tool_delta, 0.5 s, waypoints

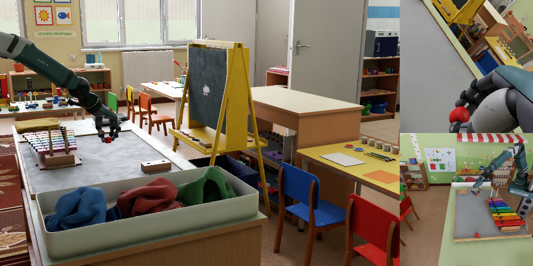R -352 430 1614, 1 100 0, 70 -1 71, 19, tips 15 30 124, 24 64 126, 6 63 125. Base. Camera 534, 0 25 97, 100 0 0

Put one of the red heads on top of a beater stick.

R542413435501500491485t502516495i498491498m500493497 B500500500
